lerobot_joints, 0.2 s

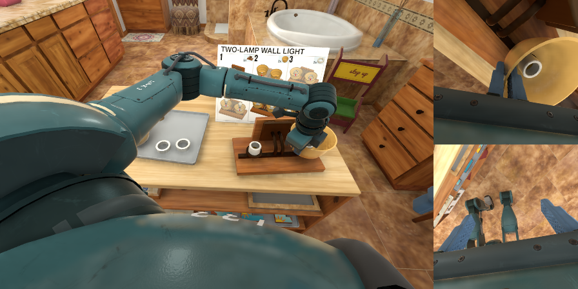R joints 109 52 -85 125 -69 99 -105, 340 -181 284, 0 0 -100, 0 -100 0, 110. L joints 81 24 -90 91 69 -78 146, 523 53 98, 26 -6 -96, 94 -23 26, 8. Torso joints 351. Base. Head 38 49. Camera 91 48 516, 52 40 -75, 61 -79 0
{"right_j1.pos": 109.2, "right_j2.pos": 51.9, "right_j3.pos": -85.3, "right_j4.pos": 124.5, "right_j5.pos": -68.8, "right_j6.pos": 99.2, "right_j7.pos": -105.1, "right_grip.pos": 100, "left_j1.pos": 80.8, "left_j2.pos": 23.6, "left_j3.pos": -90.0, "left_j4.pos": 91.1, "left_j5.pos": 68.7, "left_j6.pos": -77.9, "left_j7.pos": 145.9, "left_grip.pos": 7, "t1.pos": 351.4, "forward.pos": 0.0, "left.pos": 0.0, "turn_left.pos": 0.0, "pan.pos": 37.6, "tilt.pos": 48.9}

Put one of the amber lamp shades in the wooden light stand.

{"right_j1.pos": 109.2, "right_j2.pos": 51.9, "right_j3.pos": -85.3, "right_j4.pos": 124.5, "right_j5.pos": -68.8, "right_j6.pos": 99.2, "right_j7.pos": -105.1, "right_grip.pos": 100, "left_j1.pos": 80.7, "left_j2.pos": 23.6, "left_j3.pos": -89.9, "left_j4.pos": 91.1, "left_j5.pos": 68.7, "left_j6.pos": -77.9, "left_j7.pos": 145.9, "left_grip.pos": 24, "t1.pos": 351.4, "forward.pos": -0.1, "left.pos": 0.1, "turn_left.pos": 0.0, "pan.pos": 37.6, "tilt.pos": 48.9}
